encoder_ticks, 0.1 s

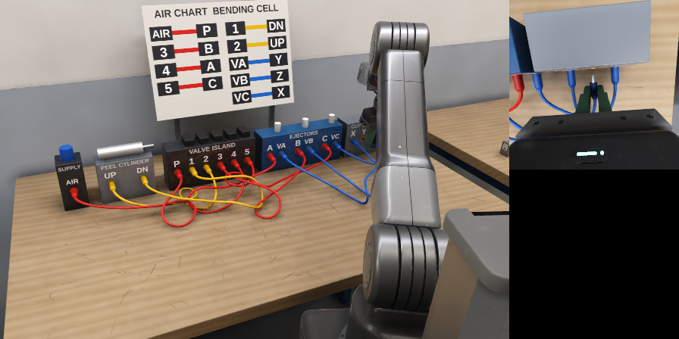R joints 11 65 41 8 61 -34, 792 -179 63, 25 8 -97, 34 -94 1, 12. Torso joints 478. Base. Camera -433 259 642, 88 -6 -48, -6 -100 2
2173,2789,2509,2143,2746,1662,12,478,0,0,2048

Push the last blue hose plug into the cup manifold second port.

2174,2798,2489,2149,2763,1662,0,478,0,0,2048
